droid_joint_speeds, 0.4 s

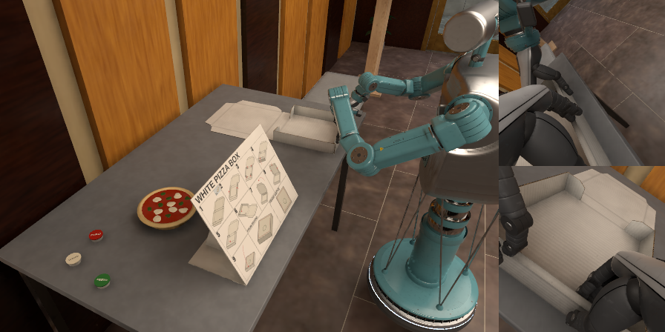R joints 43 38 -42 112 41 -83 49, 491 -161 26, -21 20 -96, 98 7 -20, 4, tips 14 36 124, 20 55 124, 4 56 125. L joints 61 12 -50 93 64 -89 -27, 469 -6 79, -1 12 -99, -3 99 12, 96, tips 16 12 123, 21 -105 125, 5 -106 126. Torso joints 259. Base. Camera 206 1326 885, 37 -72 -59, -89 -45 -2

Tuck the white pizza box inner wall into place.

[0.00, 0.00, 0.00, -0.01, 0.00, 0.01, -0.01, 1.00, 0.000, 0.000, 0.000, 0.000, 0.000, 0.000, 0.000, 0.000, 0.000, 0.02, 0.00, -0.01, -0.02, 0.02, 0.01, 0.00, 0.00, 0.000, 0.000, 0.000, 0.000, 0.000, 0.000, 0.001, 0.002, -0.002, -0.001, 0.000, 0.000, 0.000]
